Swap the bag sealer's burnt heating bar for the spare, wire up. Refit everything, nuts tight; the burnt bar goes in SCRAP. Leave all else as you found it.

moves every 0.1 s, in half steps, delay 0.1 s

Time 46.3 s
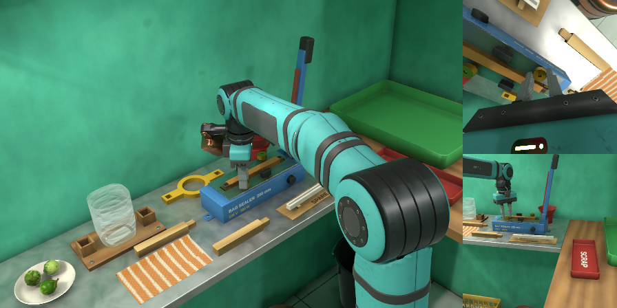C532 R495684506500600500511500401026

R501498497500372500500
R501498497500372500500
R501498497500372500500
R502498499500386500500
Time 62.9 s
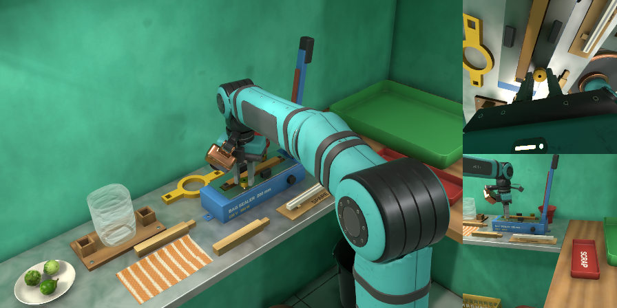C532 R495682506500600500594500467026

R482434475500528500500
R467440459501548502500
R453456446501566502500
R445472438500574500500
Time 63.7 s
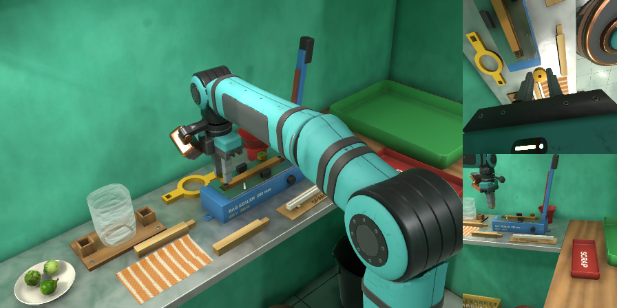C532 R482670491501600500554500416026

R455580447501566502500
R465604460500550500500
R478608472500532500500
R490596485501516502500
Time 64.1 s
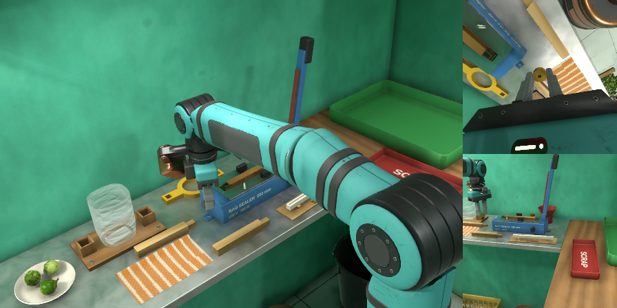C532 R473686481501600500512500401026

R497578493
R500556496
R501538497
R501518497500500500500
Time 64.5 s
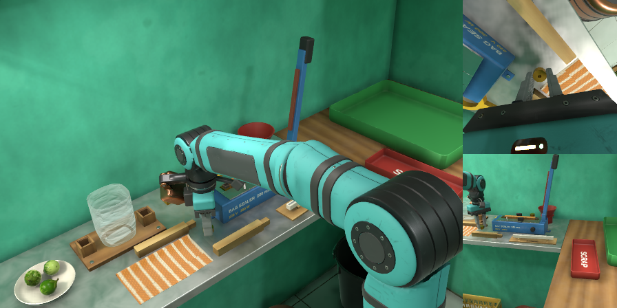C532 R472699480500600500507500400026

R501506497500500500511
hold
hold
hold
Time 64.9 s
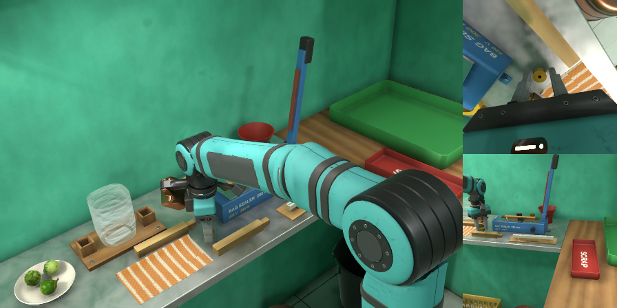C532 R472702479500600500508500400037

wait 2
R501478497
R502454499
R503420501500502500500
R507398508500506500500
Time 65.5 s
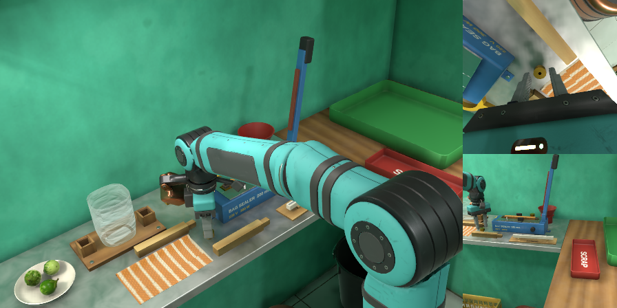C532 R472695480500600500507500400037

R516384524500516500500
R529388542500526500503
R547422572500542500500
R563462595500556500500
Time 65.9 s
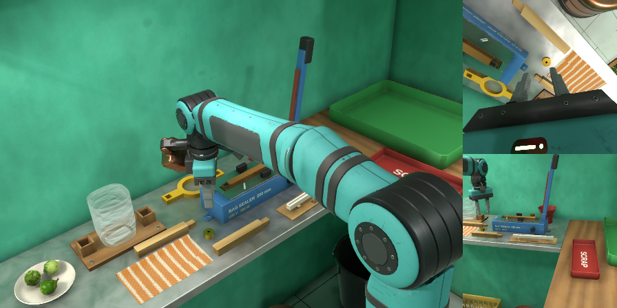C532 R477675487500600500492500400040

R573492613500566500500
R576500616500570500500
R578502616499570498500
R577504614499570498500
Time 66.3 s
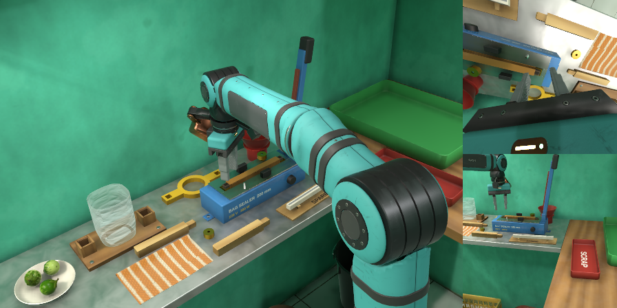C532 R490674509499600499450499413040

R574504613501568497500
R572502607502564499503
R563502594502556499500
R552502578502546499500
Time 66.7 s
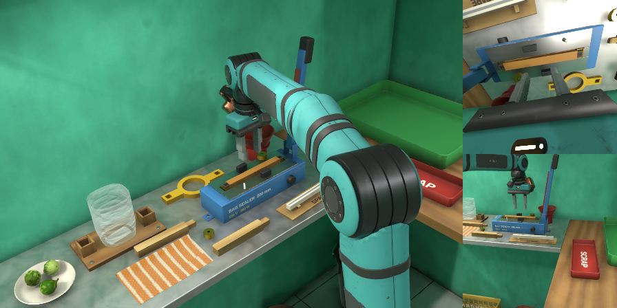C532 R503675530499600499419499441043

R537500556501534497500
R525498537502524499500
R514498518502512499500
hold
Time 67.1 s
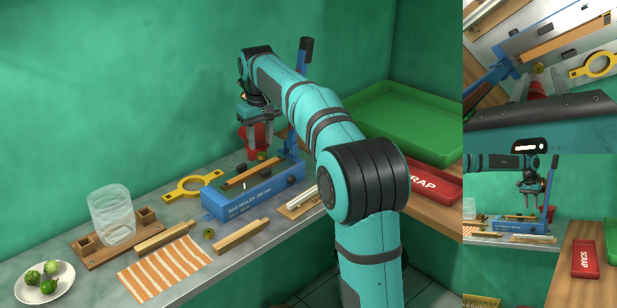C532 R508676538500600500410499456043

R502498499
hold
hold
R501506497500500500494
R501518497
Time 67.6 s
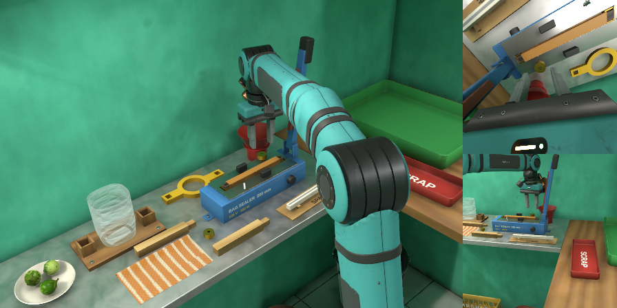C532 R508676538500600500410500456037

R499528498
R499532498
R499528498
R501524497
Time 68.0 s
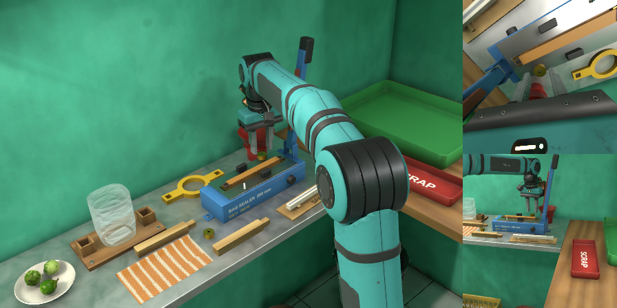C532 R508682539500600500410500456037

R500514496
R500506496
R501500497
hold
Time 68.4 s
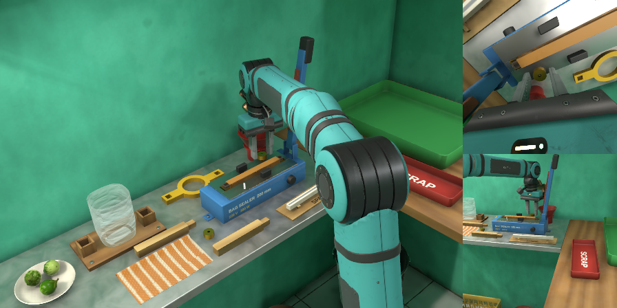C532 R508684538500600500410500456037

R501498497500500500475
hold
hold
hold
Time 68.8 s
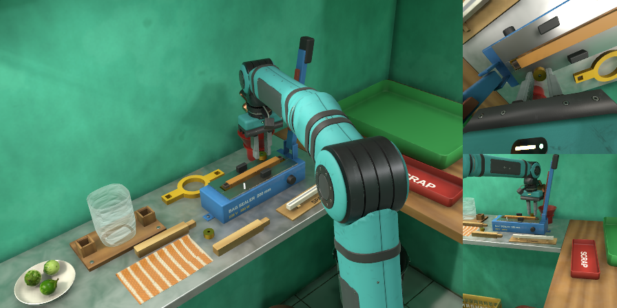C532 R508685538500600500410500456026

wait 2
R501496497500454500500
R501496497500408500500
R501496497500378500500
R501496497500374500500
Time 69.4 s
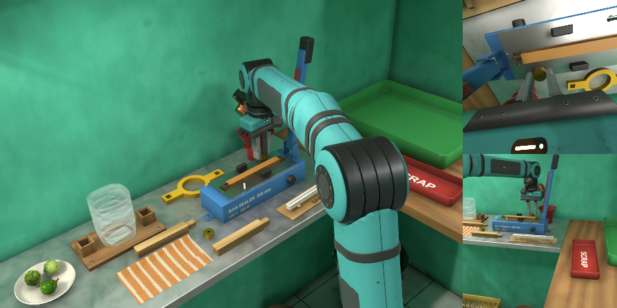C532 R508685538500600500432500427026

R501496497500374500500
R501498497500388500500
R501498497500460500500
R501498497500542500510
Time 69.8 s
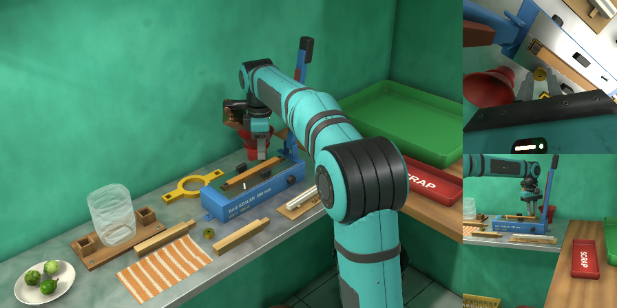C532 R508685538500600500500500400026

R501498497500598500508
R501498497500614500500
R501496497500614500500
R501496497500614500500
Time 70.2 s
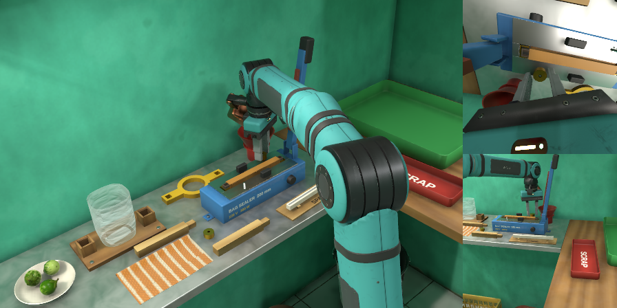C532 R508685538500600500438500422034

R501496497502614499500
R499496498502614499500
R499496498502614499500
R501498497500600500500
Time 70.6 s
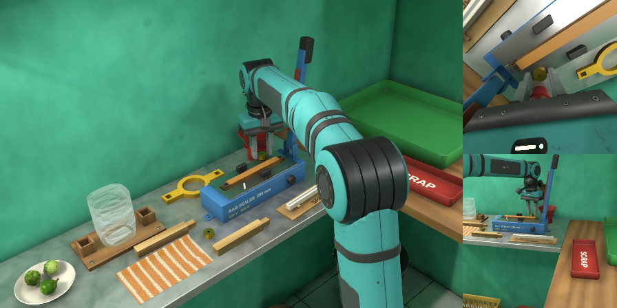C532 R508685538500600500403500476034

R501498497500532500500
R501496497500452500487
R499496498500398500500
R501496497500382500500
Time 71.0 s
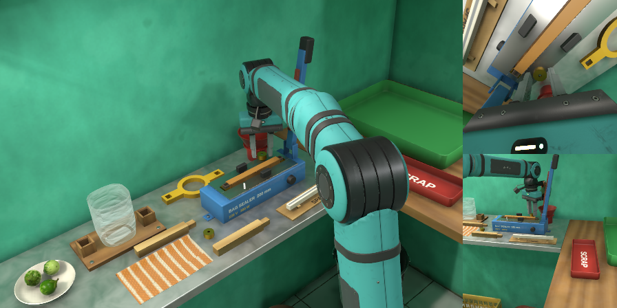C532 R508685539500600500403500475034

R501498497500382500500
R501496497501382502500
R501496497501382502500
R501496497500382500500
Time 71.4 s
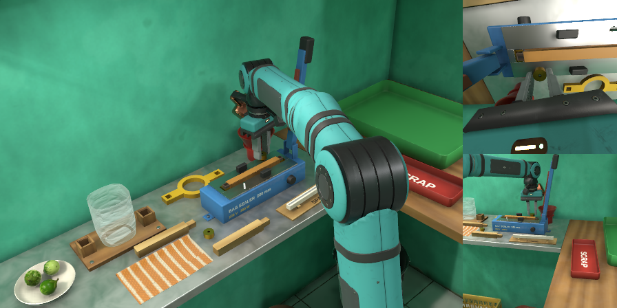C532 R508685538500600500440500420026

R501496497500382500500
R501496497500396500494
R501496497500468500500
R501496497500548500510
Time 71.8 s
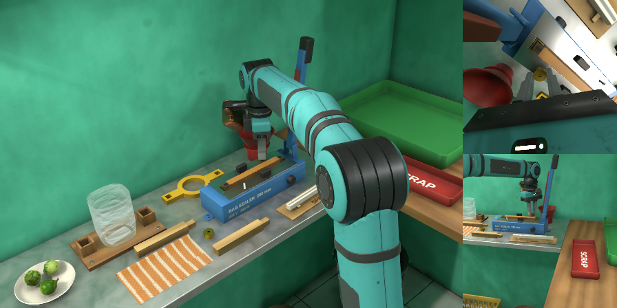C532 R508685538500600500506500400026

R501496497500602500507
R501496497500616500500
R501498497500618500500
R501498497500618500500
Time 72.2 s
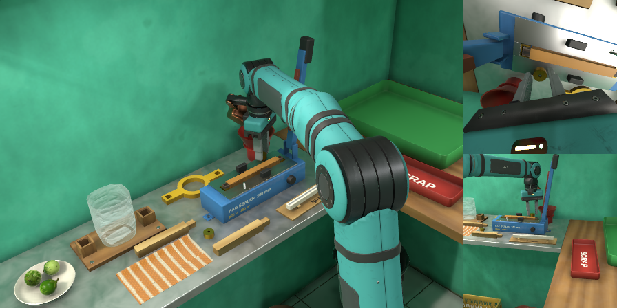C532 R508685538500600500440500420033

R501498497500618500500
R499496498502618499500
R499496498502618499500
R499496498500604500500
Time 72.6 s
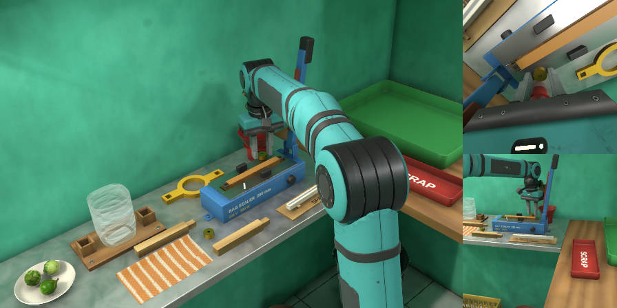C532 R508685539500600500401500484033

R501498497500532500500
R501498497500452500487
R500496496500398500500
R501496497500384500500
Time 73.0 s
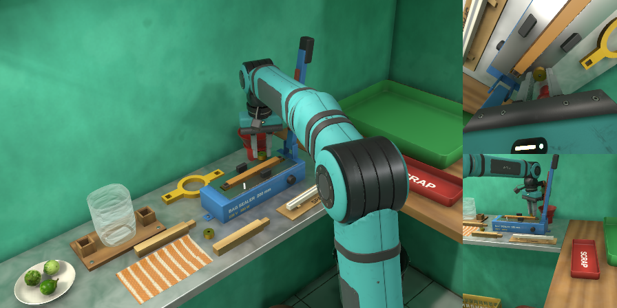C532 R508685539500600500403500475026

R501496497500382500500
R501496497500382500500
R501496497500382500500
R501496497500382500500
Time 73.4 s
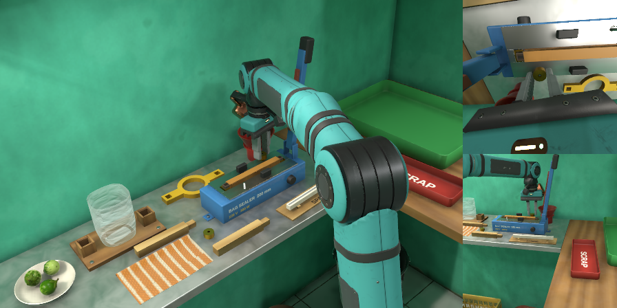C532 R508685539500600500440500420026

R501496497500382500500
R501496497500396500500
R501496497500468500500
R501496497500548500510
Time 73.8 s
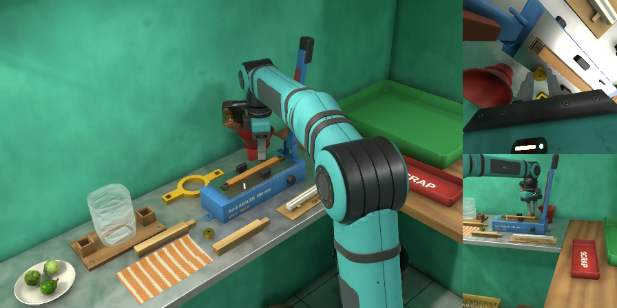C532 R508685538500600500505500400026

R501496497500600500507
R501496497500616500500
R501498497500618500500
R501498497502618499500
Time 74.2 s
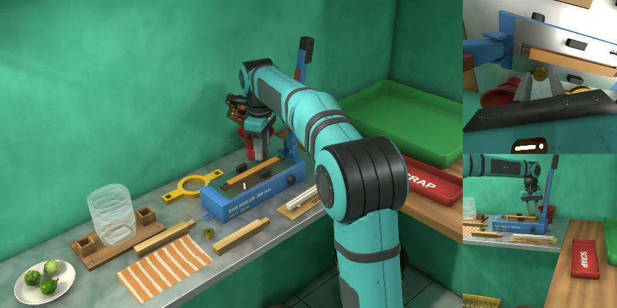C532 R508685538500600500448500414033

R501498497502618499500
R501496497502618499500
R501496497500618500500
R499496498500604500500
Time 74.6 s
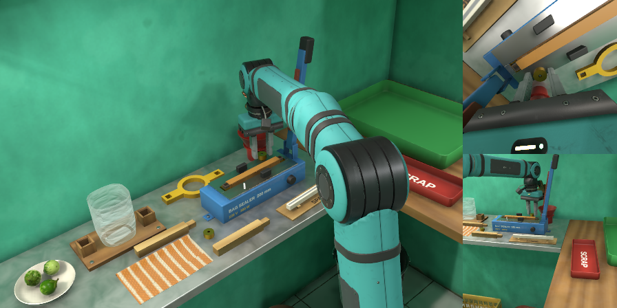C532 R508685538500600500401500484033

R499498498500534500500
R499498498500456500487
R501496497500402500500
R501496497500388500500
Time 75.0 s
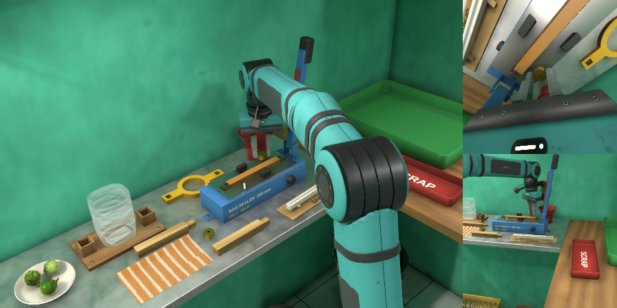C532 R508685539500600500403500476026

R501496497501386502500
R501496497501386502500
R501496497500386500500
R501496497500386500500
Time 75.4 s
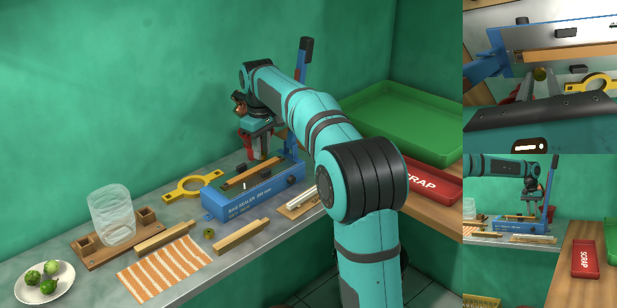C532 R508685539500600500445500417026

R501496497500386500500
R501496497500394500500
R501496497500428500500
R501496497500466500500
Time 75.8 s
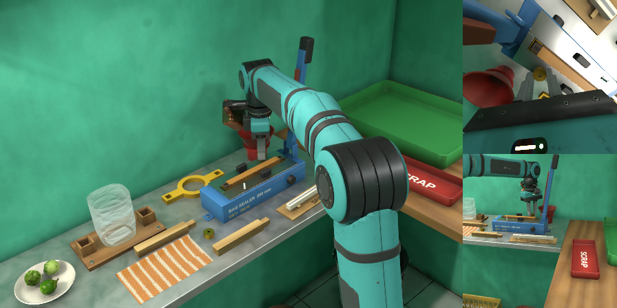C532 R508685538500600500507500400026

hold
hold
hold
R501496497500542500510
R501496497500582500507
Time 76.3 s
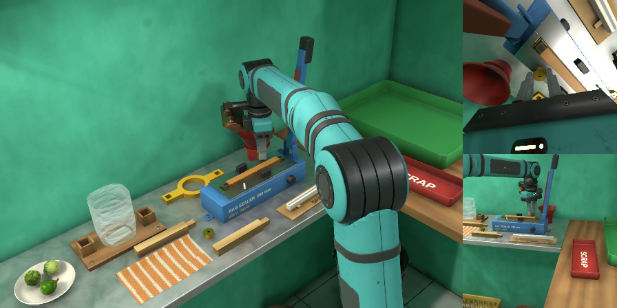C532 R508685538500600500509500400029

R501498497500610500500
R501498497500614500500
R501498497500614500500
R501496497502612499500
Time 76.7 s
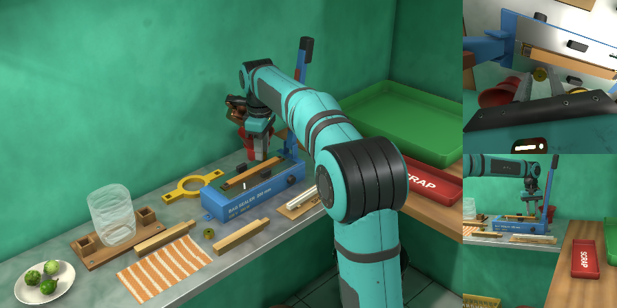C532 R508685538500600500444500417033

R501496497502612499500
R499496498502614499500
R499498498500614500500
R499498498500600500500
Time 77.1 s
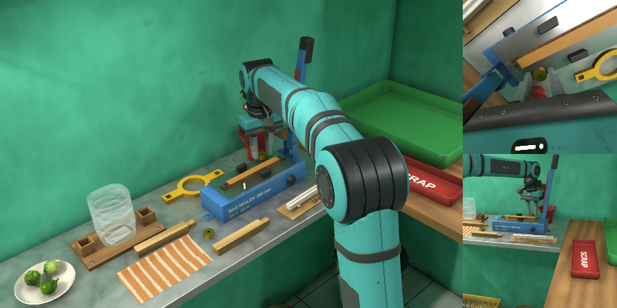C532 R508685539500600500403500476033

R501496497500530500500
R501496497500452500487
R501496497500398500500
R501498497500382500500
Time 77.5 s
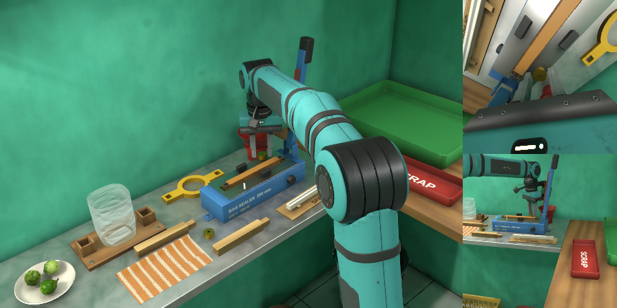C532 R508685539500600500400500493026

R501498497500380500500
R501498497500382500500
R501498497500382500500
R501498497500382500500
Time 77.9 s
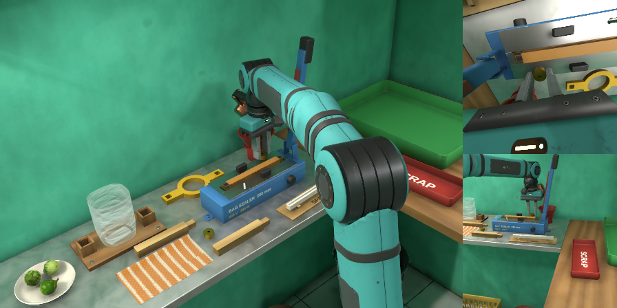C532 R508685538500600500440500420026

R501498497500382500500
R501498497500396500500
R501498497500468500500
R501498497500548500510
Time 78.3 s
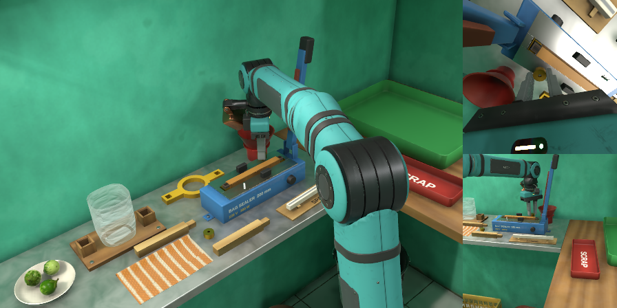C532 R508684538500600500506500400026

R501498497500602500508
R501498497500616500500
R501496497501618502500
R501496497500618500500
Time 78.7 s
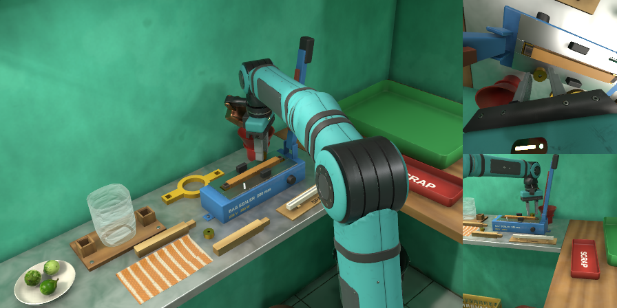C532 R508685539500600500457500410034

R501496497500618500500
R499498498500618500500
R499496498502618499500
R501496497502604499500
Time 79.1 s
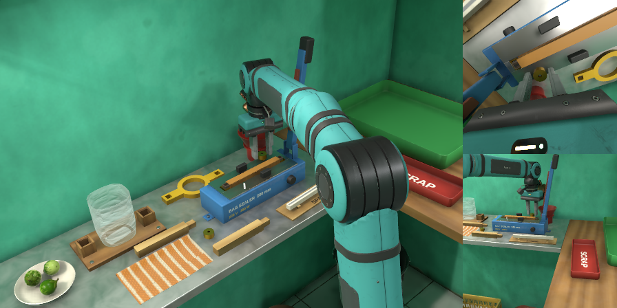C532 R508685539500600500403499475034

R501496497500532500500
R501498497500452500487
R501498497500398500500
R501498497500384500500
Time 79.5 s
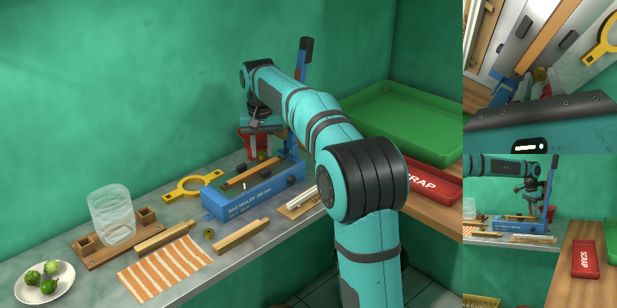C532 R508685539500600500401500484026

R501498497500382500500
R501498497500382500494
R501498497500382500500
R501498497500382500500
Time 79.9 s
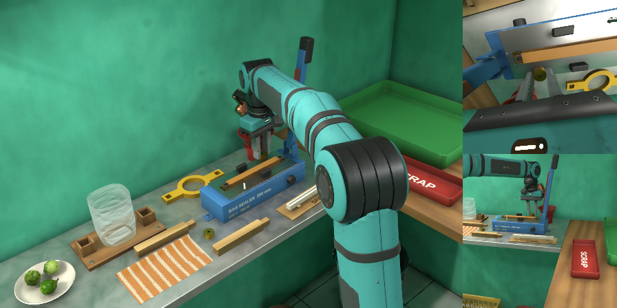C532 R508685539500600500440500420026

R501498497500382500500
R501498497500396500500
R501498497500468500500
R501498497500548500510
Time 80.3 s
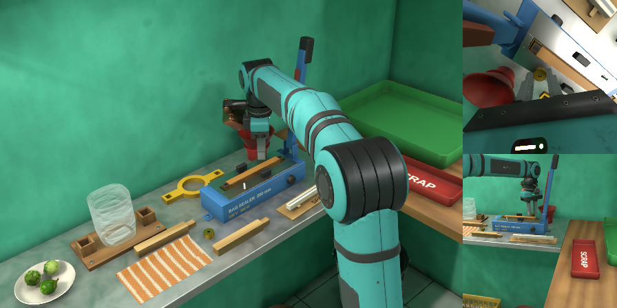C532 R508685538500600500506500400026

R501498497500600500507
R501498497500616500500
R501496497502618499500
R501496497502618499500
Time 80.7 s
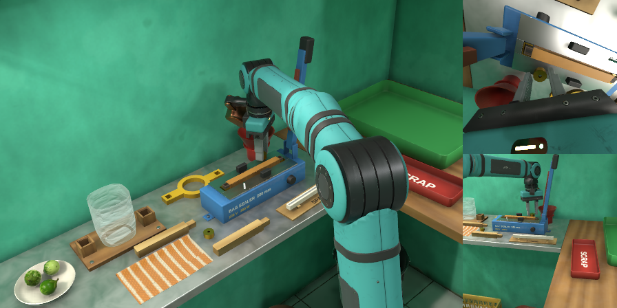C532 R508685539500600499448499415033

R501496497502618499500
R501496497500618500500
R501496497500618500500
R499496498500604500500
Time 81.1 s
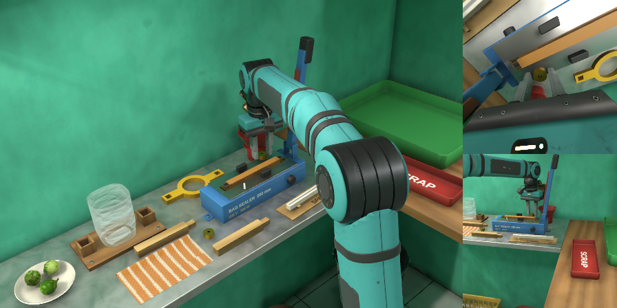C532 R508685538500600500403500475033

R499498498500532500500
R499498498500452500487
R501498497502398499500
R501496497502384499500
